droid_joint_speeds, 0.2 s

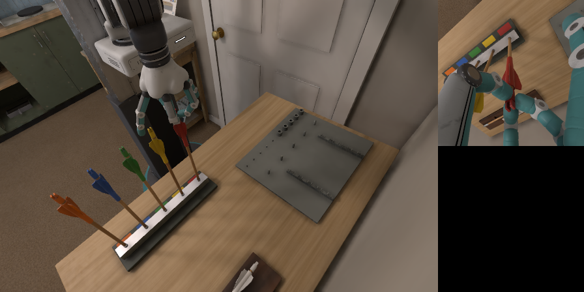R joints 20 13 116 1 50 -19, 495 -155 352, 2 0 -100, 100 -2 2, 7, tips 0 -11 132, 89 -29 145, 6 9 132, -7 10 132, -89 -29 145. Torso joints 829. Base. Camera 889 -357 718, -50 41 -76, 72 68 -11

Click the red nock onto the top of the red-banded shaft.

[0.00, 0.03, 0.01, 0.00, -0.04, 0.00, 1.00, 0.000, 0.000, 0.000, 0.000, 0.000, 0.000, 0.000, 0.000, 0.000, 0.000, 0.000, 0.000, 0.000, 0.000, 0.000, 0.000, 0.000, 0.000, 0.00]
